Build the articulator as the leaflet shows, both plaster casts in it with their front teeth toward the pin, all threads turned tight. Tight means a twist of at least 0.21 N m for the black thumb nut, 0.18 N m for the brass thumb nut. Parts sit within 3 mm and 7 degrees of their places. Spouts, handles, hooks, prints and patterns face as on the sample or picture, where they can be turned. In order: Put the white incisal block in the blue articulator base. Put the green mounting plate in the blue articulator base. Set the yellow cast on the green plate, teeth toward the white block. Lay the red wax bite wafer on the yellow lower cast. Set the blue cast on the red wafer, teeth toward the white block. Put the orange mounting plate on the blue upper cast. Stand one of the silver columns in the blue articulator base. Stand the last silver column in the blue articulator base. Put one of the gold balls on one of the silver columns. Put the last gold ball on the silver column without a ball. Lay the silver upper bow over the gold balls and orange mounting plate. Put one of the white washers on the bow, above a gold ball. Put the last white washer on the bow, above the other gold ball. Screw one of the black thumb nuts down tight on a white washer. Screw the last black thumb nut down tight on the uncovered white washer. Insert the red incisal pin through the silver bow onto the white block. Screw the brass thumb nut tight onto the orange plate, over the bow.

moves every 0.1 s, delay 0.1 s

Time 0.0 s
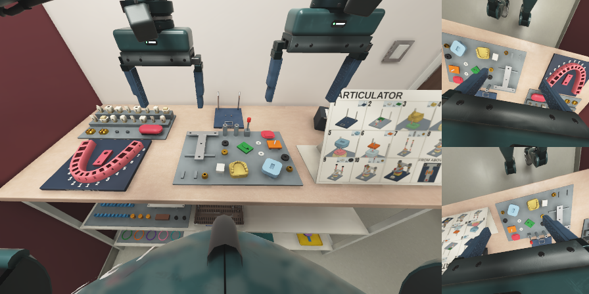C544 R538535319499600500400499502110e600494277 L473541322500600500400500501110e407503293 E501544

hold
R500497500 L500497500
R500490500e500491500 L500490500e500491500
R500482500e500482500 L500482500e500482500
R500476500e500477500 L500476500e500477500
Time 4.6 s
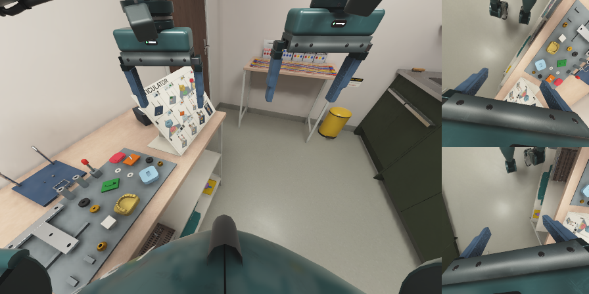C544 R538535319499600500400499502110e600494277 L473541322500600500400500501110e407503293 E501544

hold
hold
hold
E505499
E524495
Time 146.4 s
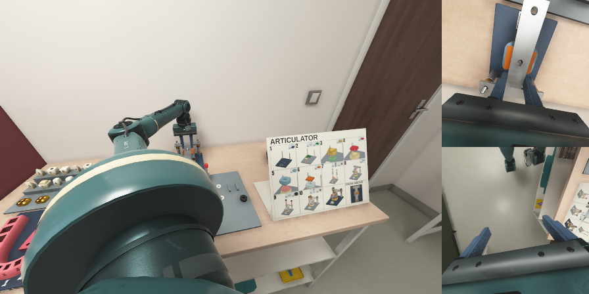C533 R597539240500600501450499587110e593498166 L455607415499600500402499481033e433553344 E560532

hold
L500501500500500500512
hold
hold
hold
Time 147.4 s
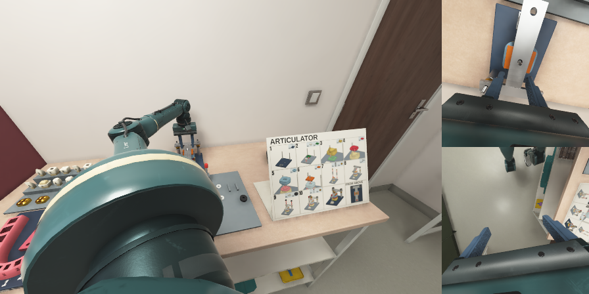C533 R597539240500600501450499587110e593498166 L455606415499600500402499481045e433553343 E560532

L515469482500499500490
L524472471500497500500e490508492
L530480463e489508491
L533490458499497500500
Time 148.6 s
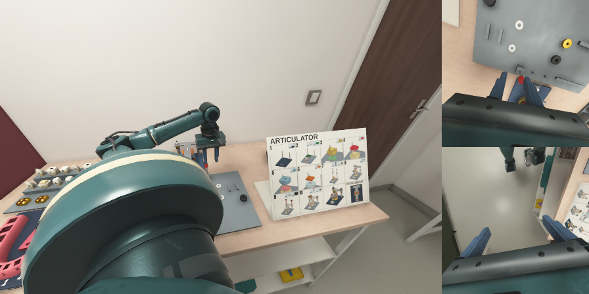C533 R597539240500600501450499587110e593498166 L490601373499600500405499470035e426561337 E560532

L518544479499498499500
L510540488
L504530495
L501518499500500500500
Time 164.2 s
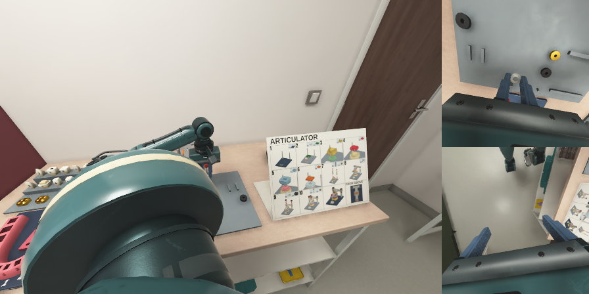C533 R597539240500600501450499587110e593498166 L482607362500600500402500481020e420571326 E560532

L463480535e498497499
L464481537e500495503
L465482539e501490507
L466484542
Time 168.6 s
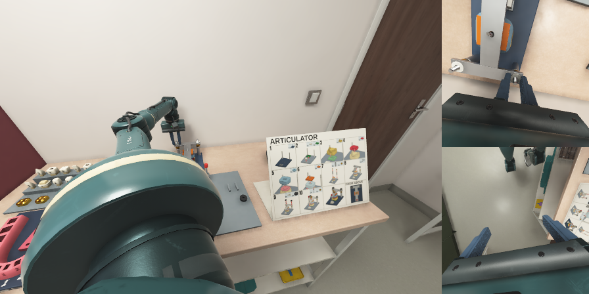C533 R597539240500600501450499587110e593498166 L439605421499600500402499481020e436549346 E560532

L500501500
hold
hold
L499501500500500500512
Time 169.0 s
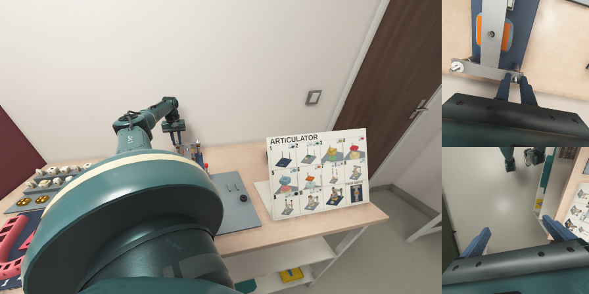C533 R597539240500600501450499587110e593498166 L440605421499600500402499481020e436549346 E560532

hold
hold
hold
hold
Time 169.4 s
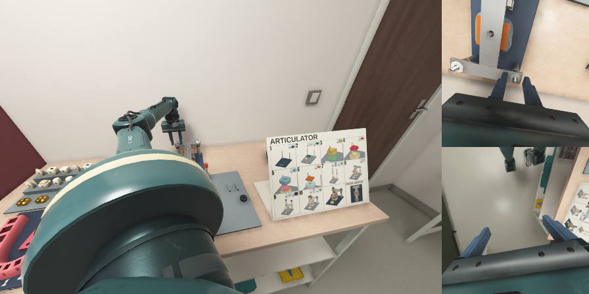C533 R597539240500600501450499587110e593498166 L440605421499600500402499481032e436549346 E560532

hold
L500493500
L501486499
L503479494
L505477486500499500511
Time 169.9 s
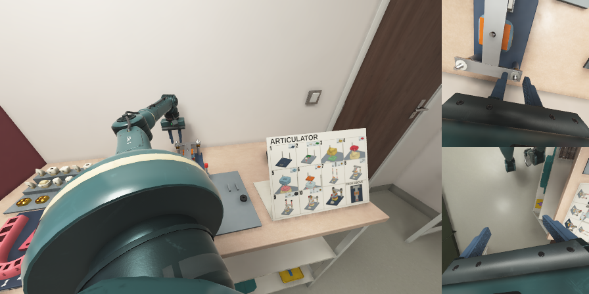C533 R597539240500600501450499587110e593498166 L440602421499600500402499481032e436549346 E560532

L509483473500498500500
L513492460499498500500
L515500452499497500500
L517505449500497500500
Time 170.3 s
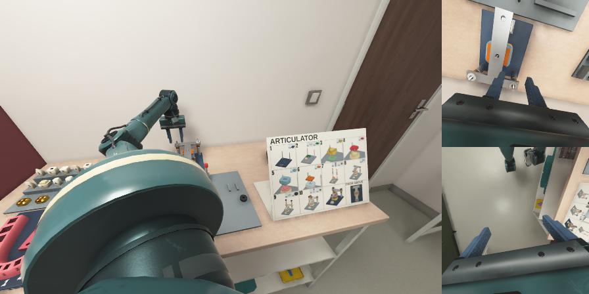C533 R597539240500600501450499587110e593498166 L444595408499600500402499478043e428558339 E560532

L518510448500497500500e479527469
L518513448499497499500e481522469
L518516449498497499500e484521469
L518518449499497499500e484514469
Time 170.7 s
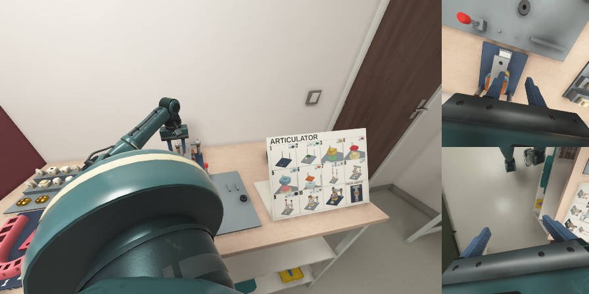C533 R597539240500600501450499587110e593498166 L450598389499600501403499474043e419570326 E560532

L518520449499498500500e484510469
L517522450499498500500e487512469
L517526453498498499500e491515470
L516529457498498499500
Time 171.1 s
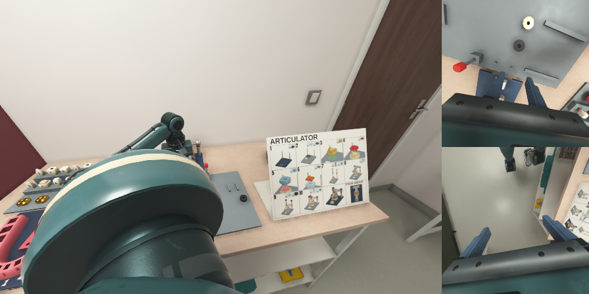C533 R597539240500600501450499587110e593498166 L458607366499600501405499470043e413576313 E560532

L512528468
L506525482499499499500
L502517493
L501510498
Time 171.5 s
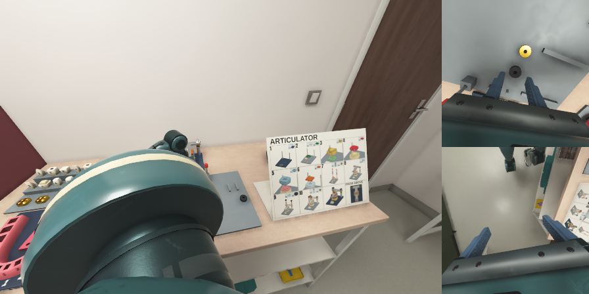C533 R597539240500600501450499587110e593498166 L462618355500600500405499468043e411581303 E560532

hold
hold
L500500500
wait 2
L500502500500497500500
L500505500500495500500
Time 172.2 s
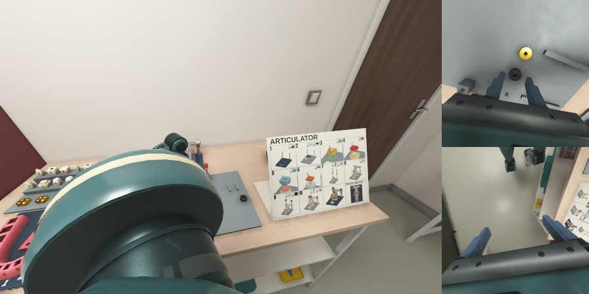C533 R597539240500600501450499587110e593498166 L462620355500600499405500468043e411582302 E560532

L501508500500492500500
L501509500500490500500
L500510500500493500500
L500510500
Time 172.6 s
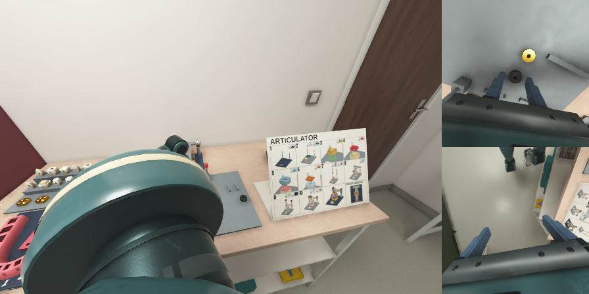C533 R597539240500600501450499587110e593498166 L462622355500600499408500460043e412584302 E560532

L500508500
L500504500
hold
hold
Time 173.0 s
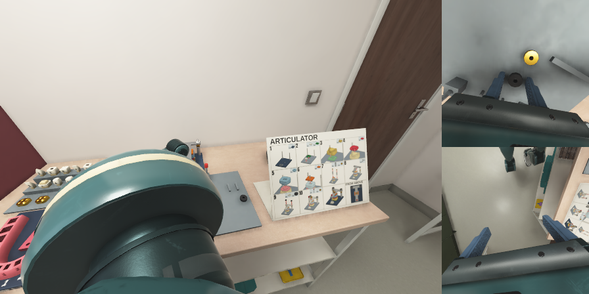C533 R597539240500600501450499587110e593498166 L462626355500600499410500456043e412585301 E560532

L500500500500500500479
hold
hold
hold
hold
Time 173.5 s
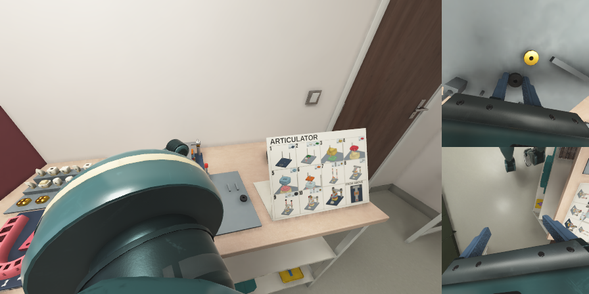C533 R597539240500600501450499587110e593498166 L462626355500600499410500456027e412585301 E560532

hold
L500500500500500500494
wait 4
L500493500
L500485502500499500500
L501473509500494500500
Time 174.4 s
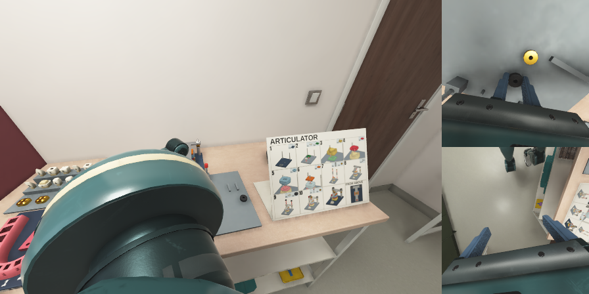C533 R597539240500600501450499587110e593498166 L462624355500600499410500456027e412585301 E560532

L501464518500488501500e504490526
L502460530500481501500e503478536
L503463539500476500500e507475540
L504468545500472500500
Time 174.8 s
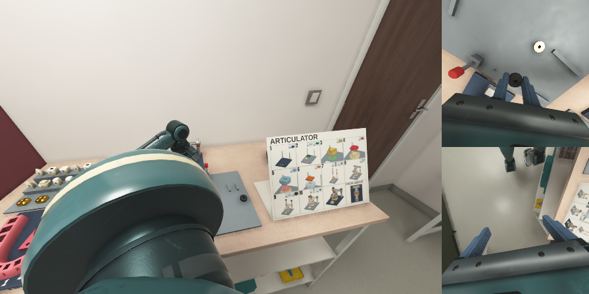C533 R597539240500600501450499587110e593498166 L463609364499600499421499439027e414580311 E560532

L504472548500470500500
L504477549501469500500e516476535
L504480551501468500500e515468533
L504483552501467501500e519466533
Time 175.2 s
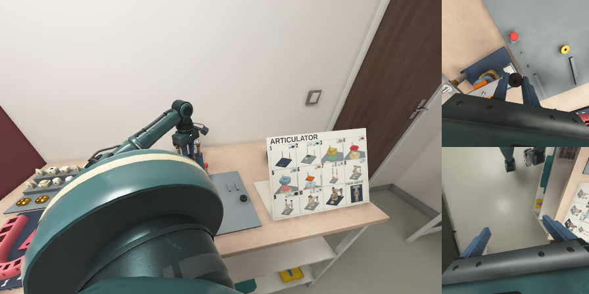C533 R597539240500600501450499587110e593498166 L464598384500600499455499411027e420570327 E560532

L504485554500466501500e524466532
L504489554501466500500e528467531
L504493555501466500500
L503498551501467501500
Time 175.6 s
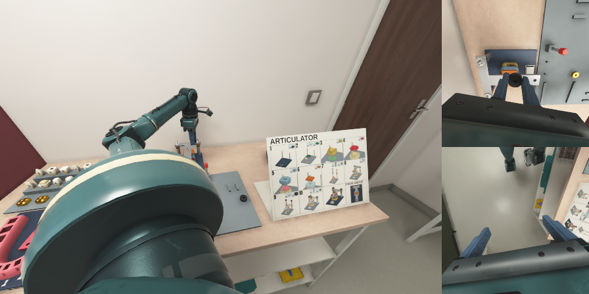C533 R597539240500600501450499587110e593498166 L466592407500600499502499400027e430556341 E560532

L503503547500470501500
L501509537501477501500
L500514526502485501500
L499515513502492500500e518492506
